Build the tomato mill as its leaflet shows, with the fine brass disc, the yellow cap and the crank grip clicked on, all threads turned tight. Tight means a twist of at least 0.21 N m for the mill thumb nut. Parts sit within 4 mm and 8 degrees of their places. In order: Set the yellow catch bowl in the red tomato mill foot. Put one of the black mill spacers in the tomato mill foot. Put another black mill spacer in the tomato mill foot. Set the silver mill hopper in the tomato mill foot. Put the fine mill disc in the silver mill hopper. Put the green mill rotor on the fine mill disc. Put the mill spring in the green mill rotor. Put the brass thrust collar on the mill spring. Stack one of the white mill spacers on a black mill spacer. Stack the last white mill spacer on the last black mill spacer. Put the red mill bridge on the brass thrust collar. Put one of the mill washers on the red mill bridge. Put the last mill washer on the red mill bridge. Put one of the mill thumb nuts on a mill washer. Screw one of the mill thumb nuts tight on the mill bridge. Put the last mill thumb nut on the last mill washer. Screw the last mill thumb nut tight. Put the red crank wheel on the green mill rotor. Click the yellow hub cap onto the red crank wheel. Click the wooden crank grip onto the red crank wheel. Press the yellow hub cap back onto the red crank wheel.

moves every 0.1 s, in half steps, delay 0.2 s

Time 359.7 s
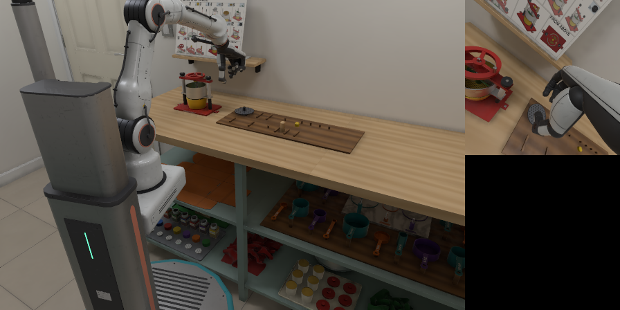C529 R496617645501600501548499588028t523529660i524595657m509562606r486557594l470556585e436529525

R567524459502484499500t499497502
R569522458502486499500t500498500i501496499m500500498r500500498l500500499
R567524459502486499500t500501499i500500499m499500500r499500500l501500500
R565524459500484500500i500499499l501500500
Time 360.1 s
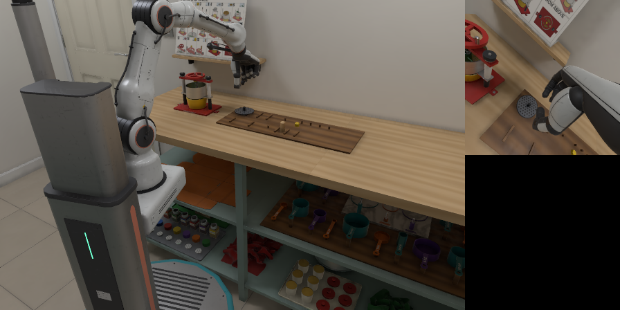C529 R511623636501600501537498593017t524538656i524592657m509562606r486557594l470556585e443531525

R566524457500484500500t501505499i499502501m500500501r500500501l500500501
R567524459502486499500
R565526459502486499500
R565526459499486498500
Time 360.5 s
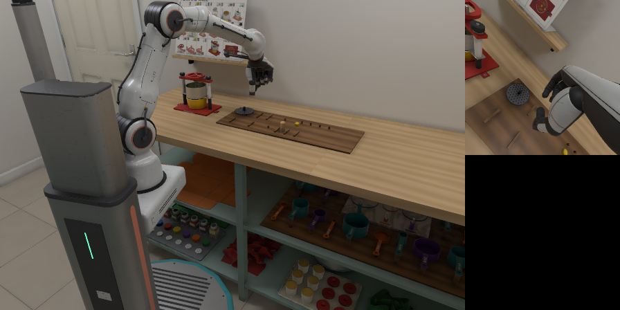C529 R526628627501600501526498597016t524539655i525591656m508562605r486557593l470556585e451534525

R567528459500486500500
R565528459502486499500
R566528457502484499500
R565526458502484499500
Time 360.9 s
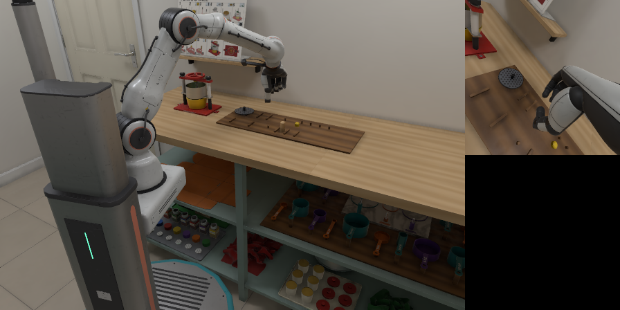C529 R540634619501600502515498599015t524541655i524592657m509562605r486557594l470556585e462539526

R565528459500486500500
R564530460500486500500
R562532461500486500500
R556530463502488499500
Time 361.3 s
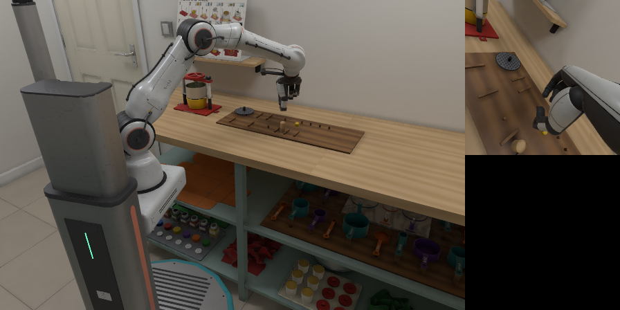C529 R555641610501600503503497600015t524541655i524592657m509562605r486557594l470556585e474548526

R547528467502490499500
R533524475499492498500
R520520485499496498500
R508508494
